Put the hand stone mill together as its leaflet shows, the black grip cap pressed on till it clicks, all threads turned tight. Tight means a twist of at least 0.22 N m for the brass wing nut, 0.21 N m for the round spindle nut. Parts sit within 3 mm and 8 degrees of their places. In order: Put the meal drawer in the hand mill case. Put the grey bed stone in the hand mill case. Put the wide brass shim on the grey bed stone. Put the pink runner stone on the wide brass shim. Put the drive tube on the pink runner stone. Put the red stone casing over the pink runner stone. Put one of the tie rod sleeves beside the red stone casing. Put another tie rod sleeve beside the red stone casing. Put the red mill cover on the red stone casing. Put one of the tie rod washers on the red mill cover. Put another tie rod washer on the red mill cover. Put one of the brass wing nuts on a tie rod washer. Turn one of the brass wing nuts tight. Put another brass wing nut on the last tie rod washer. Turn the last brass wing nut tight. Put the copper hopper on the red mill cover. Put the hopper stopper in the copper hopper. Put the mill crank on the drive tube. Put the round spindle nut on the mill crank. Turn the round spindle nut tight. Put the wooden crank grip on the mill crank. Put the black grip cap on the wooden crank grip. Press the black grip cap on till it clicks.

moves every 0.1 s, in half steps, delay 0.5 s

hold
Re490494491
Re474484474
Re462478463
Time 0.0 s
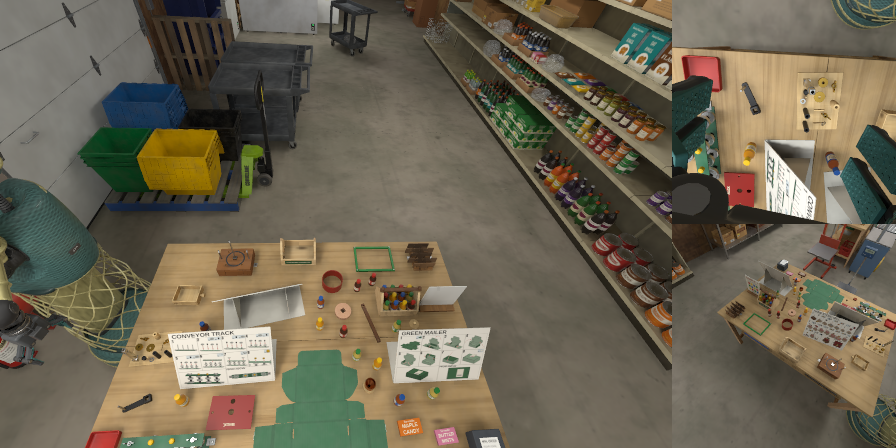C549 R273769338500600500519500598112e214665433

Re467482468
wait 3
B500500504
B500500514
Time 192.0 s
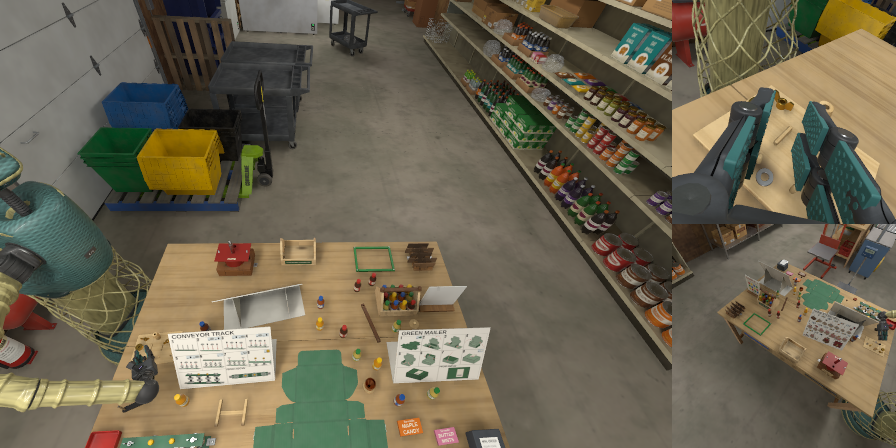C549 R302859358447544573581500558027e243755304

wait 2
R502524499
R503548495
R503560497
R502558499
R499544502
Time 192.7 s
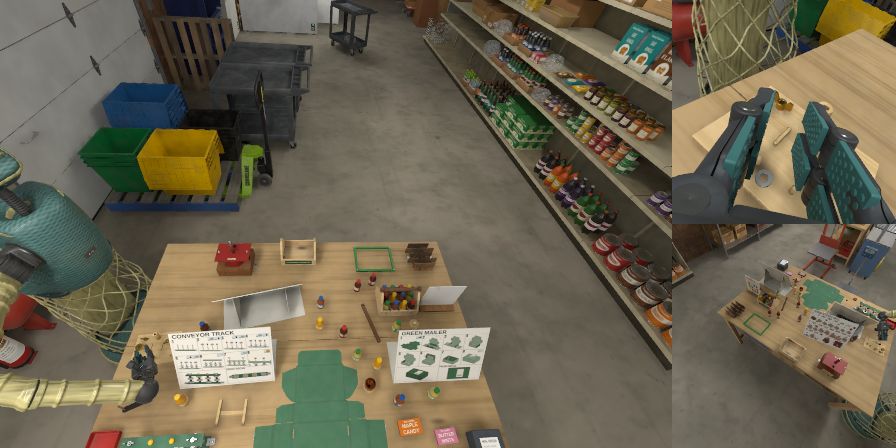C549 R302859358447544573581500558027e242755304

R499526502
R499512502
hold
hold
R499500502
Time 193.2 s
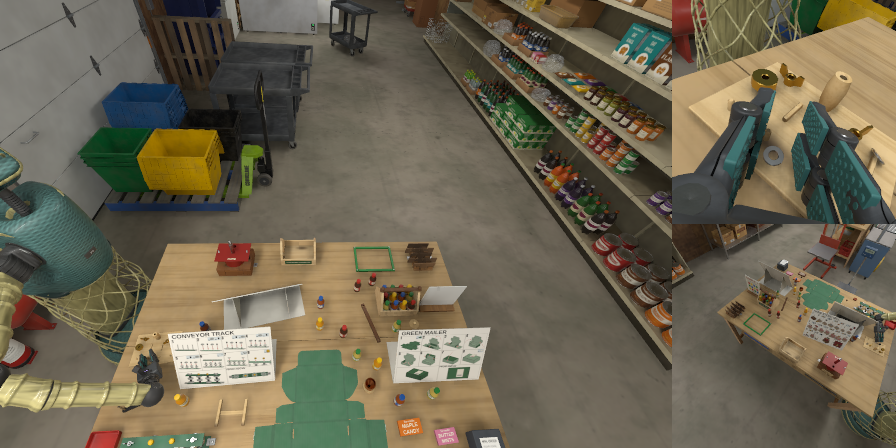C549 R303872357447543573581500559027e248761306

R500496500e489500493
R500494500e493502494
R502496501
R502502501
R500506500
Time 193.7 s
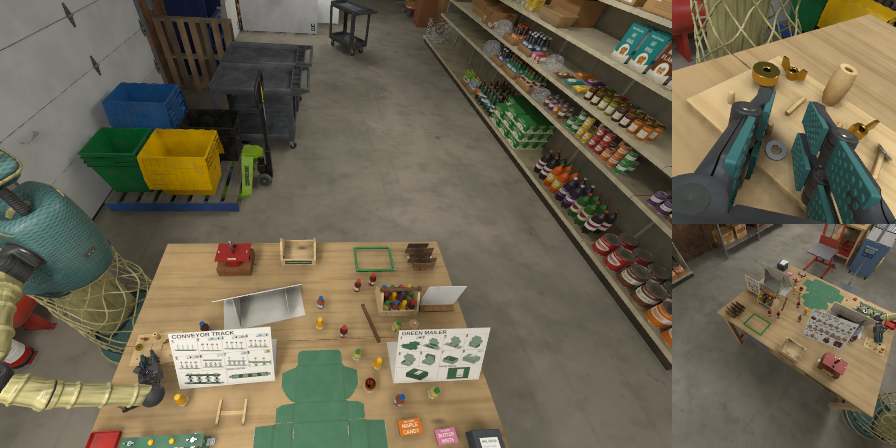C549 R303873357447543573581500559027e249763306

R500504500
hold
R500502500498500499490
hold
hold
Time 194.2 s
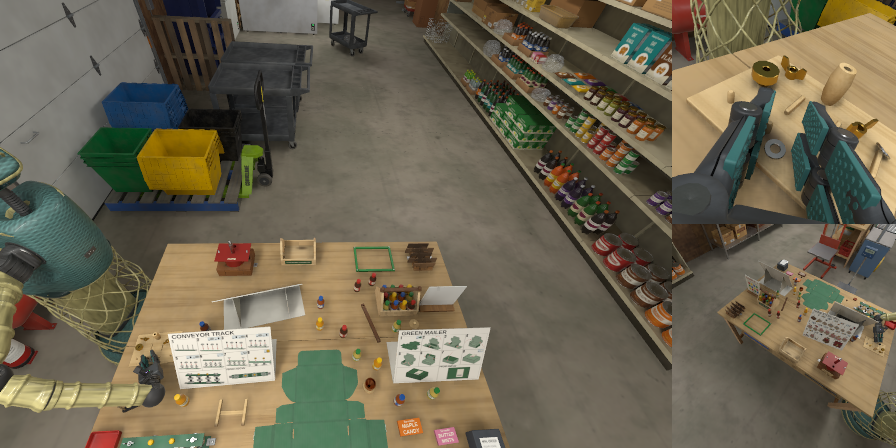C549 R303873357447544573581500559027e248764306

R498502499500500500497
hold
hold
hold
hold
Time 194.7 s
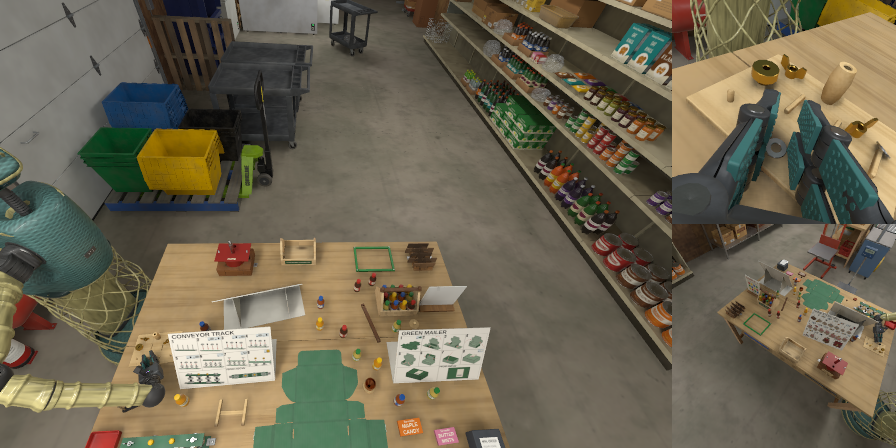C549 R303873357448544573581500558019e248764306

R499492502
R499482502
R500482500
hold
R499498502
hold
R499496502
R499474502
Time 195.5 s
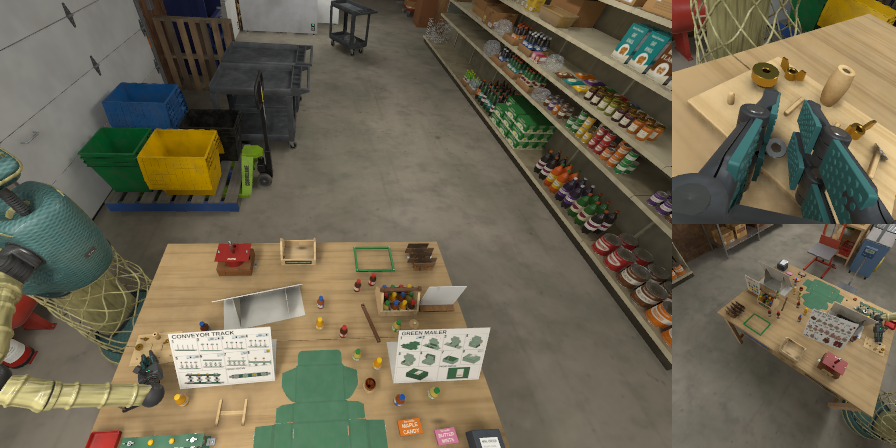C549 R303872357448544573581500558019e248763306

R501444502
R504408507500502500500e471448492
R509382515e461436492
R514370524499504502500e462432496
R522368535499508502500e468434502
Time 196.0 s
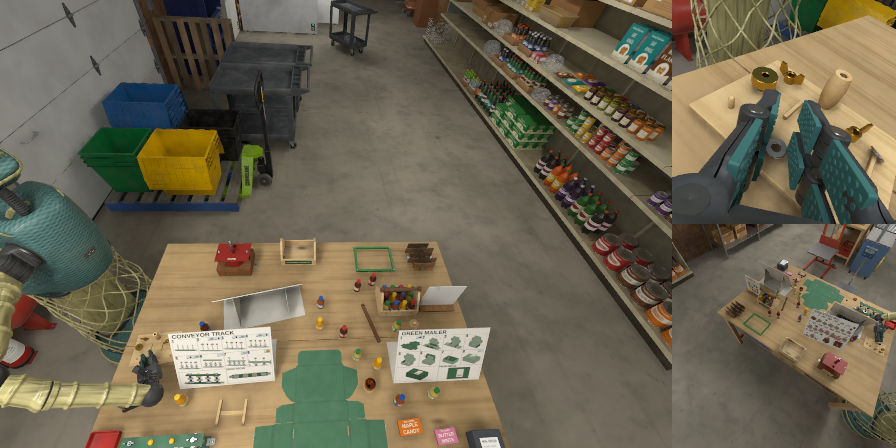C549 R303870357448544573581500558019e247762305

R532376550499510502500e476440506
R540382560500512500500
R547392574500516500500
R553406582499520502500
R560418594499522502500e515458529
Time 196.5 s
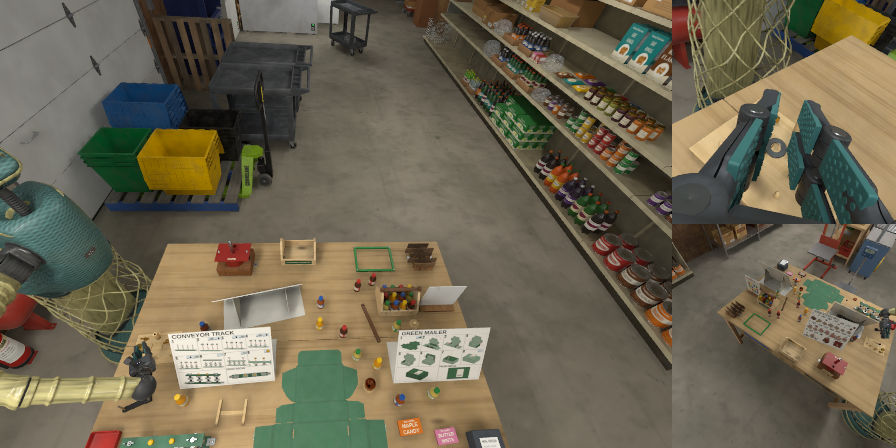C549 R305845360449544574582500557019e239747304

R563432599498522499500e521466530
R566444602498524499500
R569454607500526500500
R570464610500526500500
R572472612498526499500e542478544
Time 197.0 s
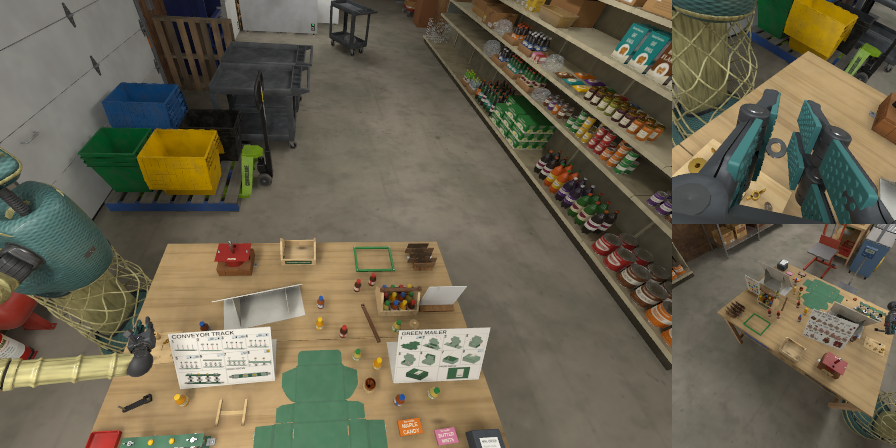C549 R318813379461545580590501543019e237729310

R573480615498528499500
R573488615498528499500
R573494615499528498500
R573498616499528498500
R573500615500528500500
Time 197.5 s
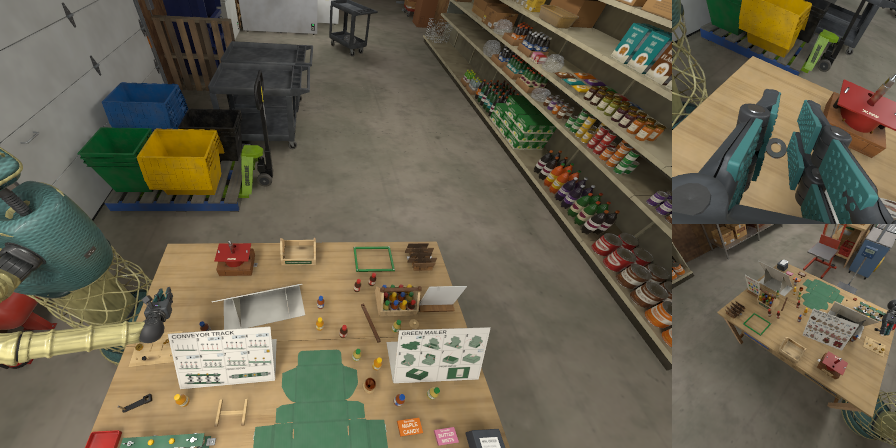C549 R334800404476546586597502526019e245722319

R573502615501528498500e553500564
R573504615499528498500e553504566
R574504613499528498500
R573510615499528498500
R573520615499528498500
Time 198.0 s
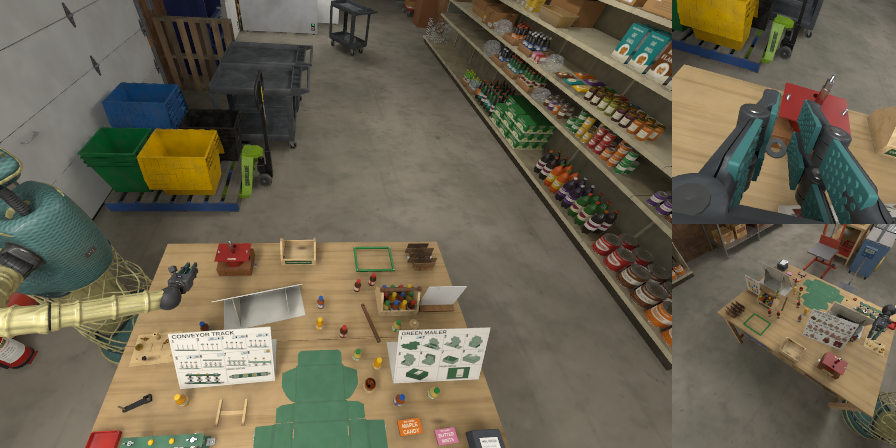C549 R353796435497548588600502502019e258717335

R572534612499528498500
R569548607499526498500
R561570597499524498500
R552592584501522498500
R539610562501516498500
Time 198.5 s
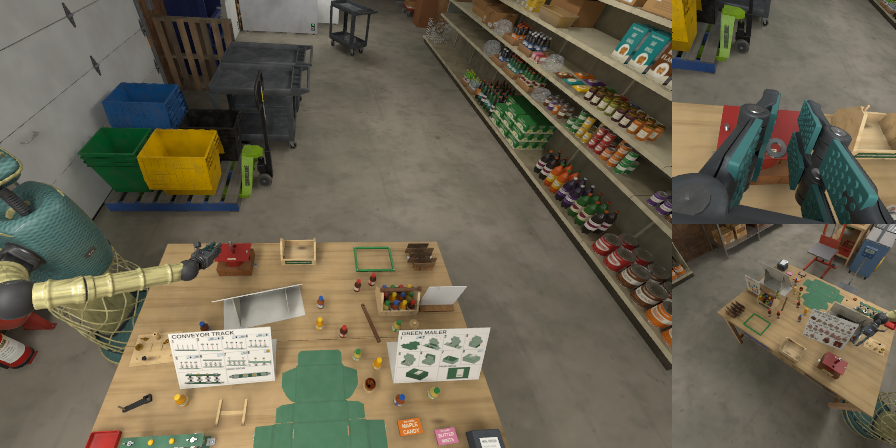C549 R374798468520549585597501476019e276717360

R527616538501512498500
R513594520
R502564507
R500532500
R498512499
